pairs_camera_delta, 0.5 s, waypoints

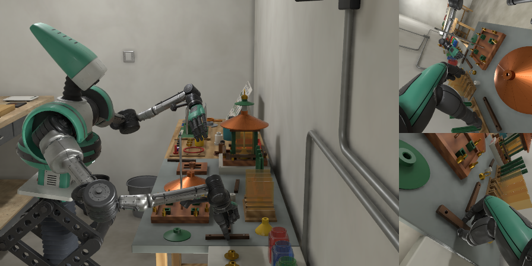R 87 323 1581, 27 94 22, 2 -23 97, 4, tips 15 33 124, 16 60 125, 6 44 73, -10 40 65, -21 39 59. L 11 16 2047, 42 91 -1, 26 -11 96, 96, tips 15 12 123, 21 -106 124, 4 -106 125, -13 -107 122, -28 -104 102. Base. Camera 700, -1 -97 -23

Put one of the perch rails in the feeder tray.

R: position x=-16 y=-50 z=+2 rotation rx=-0.1 ry=+0.0 rz=+0.0 grip=-4 thumb thumb_x=+1 thumb_y=+5 thumb_z=-1 index index_x=+1 index_y=-5 index_z=-1 middle middle_x=+0 middle_y=+0 middle_z=-6 ring ring_x=+0 ring_y=+0 ring_z=-4 little little_x=+0 little_y=+0 little_z=-5 | L: position x=+0 y=+0 z=+0 | base forward=+0 left=+0 turn_left=+0.0
